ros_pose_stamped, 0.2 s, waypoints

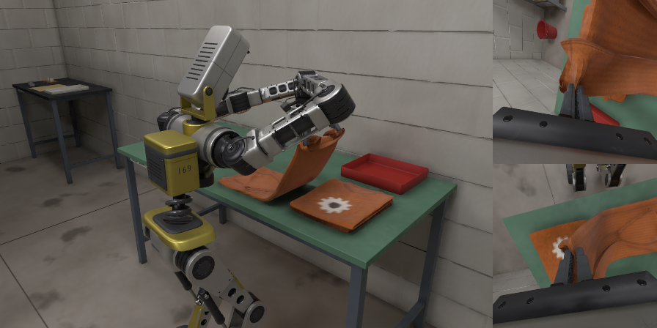R 356 -173 1094, 0 0 -100, -12 99 0, 8. L 564 -140 1091, 8 -64 -77, -9 76 -64, 3. Base. Camera -564 -1053 1506, 56 74 -36, 79 -61 -2
right_pose: {position: {x: 0.3560, y: -0.1733, z: 1.0938}, orientation: {x: 0.059, y: -0.998, z: 0.001, w: 0.000}}
right_gripper: {position: 0.0080}
left_pose: {position: {x: 0.5638, y: -0.1401, z: 1.0906}, orientation: {x: -0.055, y: 0.939, z: -0.340, w: 0.022}}
left_gripper: {position: 0.0033}
base: {forward: 0.0000, left: 0.0000, turn_left: 0.000}

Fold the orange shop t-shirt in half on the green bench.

right_pose: {position: {x: 0.3535, y: -0.1517, z: 1.0978}, orientation: {x: 0.059, y: -0.998, z: 0.001, w: 0.000}}
right_gripper: {position: 0.0075}
left_pose: {position: {x: 0.5617, y: -0.1193, z: 1.0958}, orientation: {x: -0.056, y: 0.944, z: -0.324, w: 0.019}}
left_gripper: {position: 0.0019}
